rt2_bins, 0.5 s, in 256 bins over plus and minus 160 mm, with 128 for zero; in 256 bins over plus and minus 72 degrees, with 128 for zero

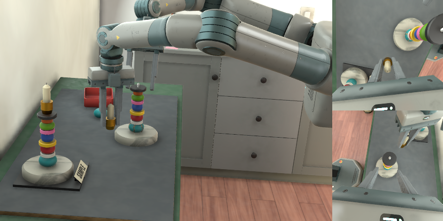R 682 59 175, 0 46 -89, 100 0 0, 68. L 748 226 112, 0 0 -100, -91 -43 0, 31. Camera 488 1752 743, 6 -93 -36, -99 -8 6

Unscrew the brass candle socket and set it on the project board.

0 129 159 133 125 128 128 114 131 133 88 128 127 123 255
